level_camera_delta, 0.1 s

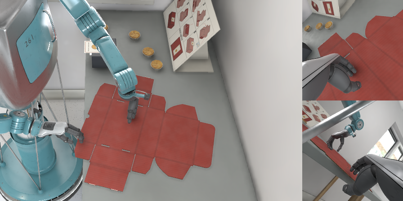R -163 1172 685, 66 74 -10, 74 -67 -11, 44, tips 15 17 124, 21 76 125, 4 76 125. L 44 1150 789, -2 87 -50, -22 -49 -84, 27, tips 15 -25 124, 21 -67 125, 4 -67 124. Base. Camera 1956, 9 79 61, 99 -11 0

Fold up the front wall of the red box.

R518499499500500500501t500500500i500500500m500500500 L500509500499500500512t500500500i501490501m500486504 B500500500
